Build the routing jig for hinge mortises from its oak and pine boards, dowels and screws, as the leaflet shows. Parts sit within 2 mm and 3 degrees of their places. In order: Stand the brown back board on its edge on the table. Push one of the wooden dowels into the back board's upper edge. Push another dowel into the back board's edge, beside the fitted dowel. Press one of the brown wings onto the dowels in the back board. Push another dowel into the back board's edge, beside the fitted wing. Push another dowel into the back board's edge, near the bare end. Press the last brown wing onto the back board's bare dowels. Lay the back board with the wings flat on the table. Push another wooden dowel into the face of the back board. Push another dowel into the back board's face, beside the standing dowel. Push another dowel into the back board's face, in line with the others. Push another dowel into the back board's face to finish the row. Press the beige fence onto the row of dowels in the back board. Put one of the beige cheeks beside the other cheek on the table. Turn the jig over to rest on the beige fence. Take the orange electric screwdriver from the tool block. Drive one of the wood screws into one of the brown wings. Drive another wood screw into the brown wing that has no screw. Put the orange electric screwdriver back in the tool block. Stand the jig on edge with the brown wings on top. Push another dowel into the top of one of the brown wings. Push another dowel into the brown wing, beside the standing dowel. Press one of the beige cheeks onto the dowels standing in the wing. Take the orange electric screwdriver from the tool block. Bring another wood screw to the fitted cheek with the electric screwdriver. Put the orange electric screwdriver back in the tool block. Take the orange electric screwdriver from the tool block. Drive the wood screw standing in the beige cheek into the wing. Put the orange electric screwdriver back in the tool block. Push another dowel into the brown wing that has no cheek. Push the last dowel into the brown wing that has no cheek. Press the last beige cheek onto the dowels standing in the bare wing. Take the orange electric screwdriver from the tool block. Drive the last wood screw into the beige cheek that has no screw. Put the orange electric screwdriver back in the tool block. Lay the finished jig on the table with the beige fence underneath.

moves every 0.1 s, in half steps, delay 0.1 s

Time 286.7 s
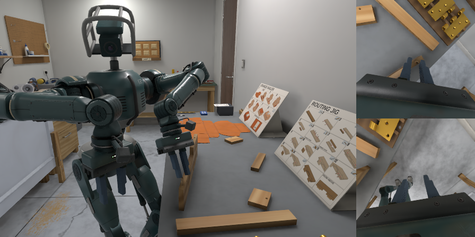C515 R459582371500600500435500424040e386525385 L504590409523591466417500444020e520518493

L508504506519500513500
L503510503
L498516501
L500518500
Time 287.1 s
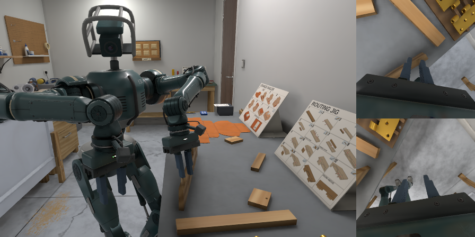C515 R459582371500600500435500424040e386525385 L505591411514597479417500444020e520522492

L500526500
L500530500
L500534500
L500540500
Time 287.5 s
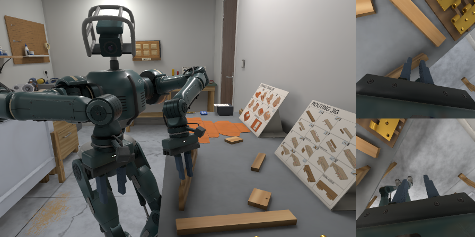C515 R459582372500600500435500424040e386525385 L505593410515596478417500444020e521523492

L501544502
L501546502
L501546502
L501540502
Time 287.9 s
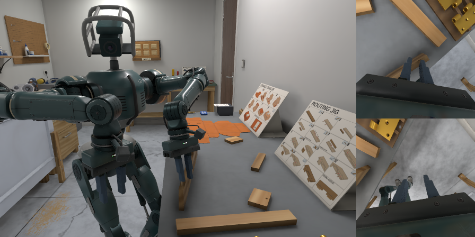C515 R459582372500600500435500424040e386525385 L505594410514596477417499444020e521524492

L501526502
L501510502
L500506500504500499500
L500506500
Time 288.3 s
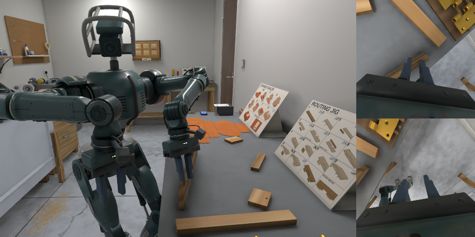C515 R459582371500600500435500424040e386526385 L505594411514596477417499444020e521524492

hold
hold
L501486502500496500534
L505466503501490502500
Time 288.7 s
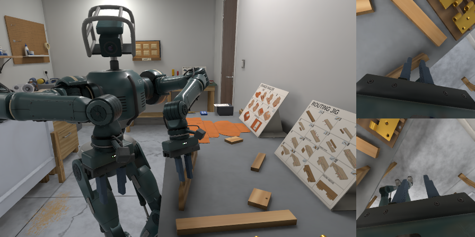C515 R459582371500600500435500424040e386526385 L505594411514597478417499444020e521524492

L519450513499478506500e507466515
L534454529499466508500
L558472548499456511500
L578496563499448514500
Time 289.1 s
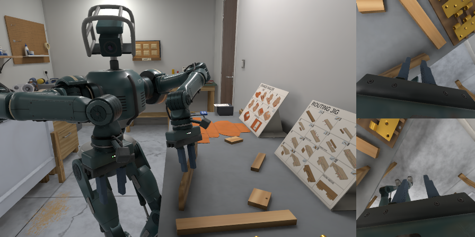C515 R459582371500600500435500424040e386525385 L509586414514597480427496432031e523518495

L586510569500444516500
L587514571500444516500
L587514571500446513500
L588514572502444512500
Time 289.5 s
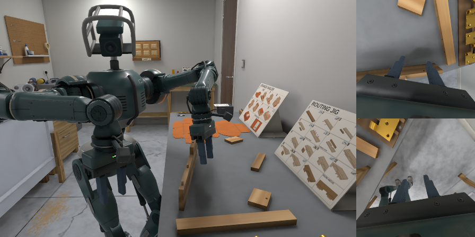C515 R459582371500600500435500424040e386525385 L526586427511598484459490409054e534517509

L587514571502444512500e531504560
L584514570502444512500e526500559
L586512569503444510500
L587512571503446510500
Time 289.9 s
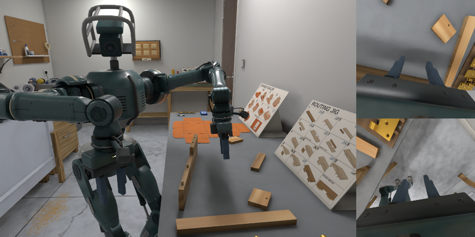C515 R459582371500600500435500424040e386525385 L544589443508599488500488401054e541518523

L588514572502444509500
L587514571504444507500
L586514569504444507500
L586514569504444507500
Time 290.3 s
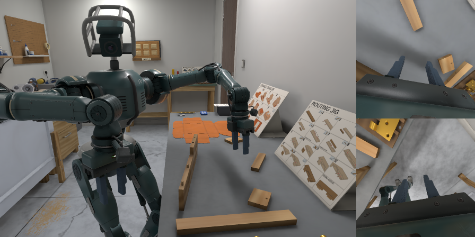C515 R459582371500600500435500424040e386525385 L562592458505600493540492409054e545521534

L587514571505444506500
L582520567505446506500e506512516
L563538551505452503500
L541552534504460502500
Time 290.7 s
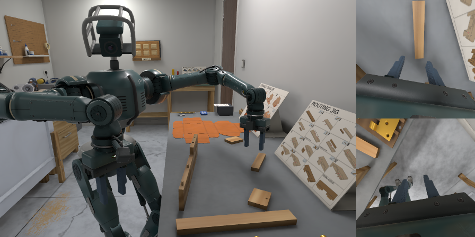C515 R459582371500600500435500424040e386525385 L580595473502600498573497432054e546524540

L521554516504472502500
L508544506501484502500
L500526500500494500500
hold
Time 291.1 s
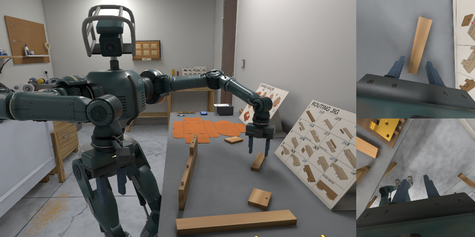C515 R459582371500600500435500424040e386525385 L585605478500600500586500450054e547529539

hold
hold
L502520496
L502540493502502499500
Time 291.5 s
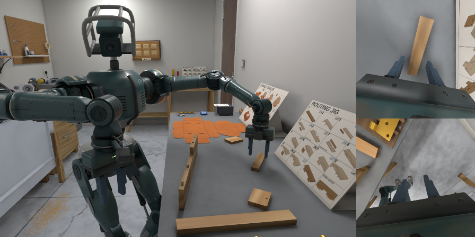C515 R459582371500600500435500424040e386525385 L585607478500600500587500450054e547530539

L501548494
L500540497
L500524500
hold
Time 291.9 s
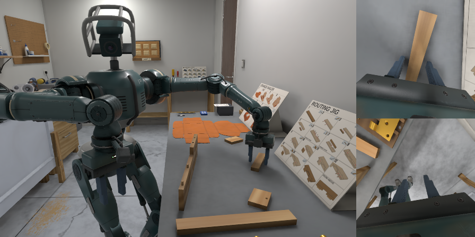C515 R459582371500600500435500424040e386525385 L586614477501600501586500449054e547535536

L500500500
L500500500500500500460
L500500500500500500460
L500500500500500500460
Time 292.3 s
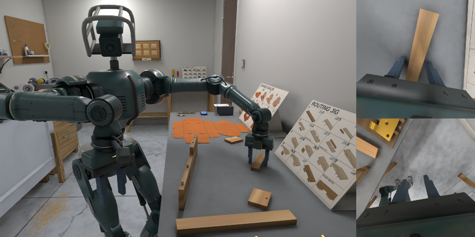C515 R459582371500600500435500424040e386525385 L586616477501600501586500449053e547535536

L499500498500500500460
L500500500500500500465
hold
hold
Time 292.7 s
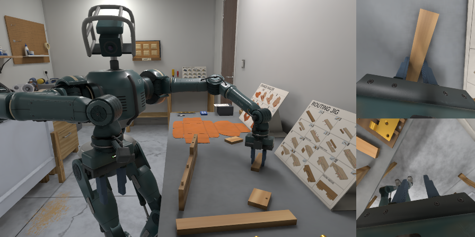C515 R459582371500600500435500424040e386525385 L585616477501600501586500449031e547535535

hold
L500474500
L500450500
L500440500
L498450501
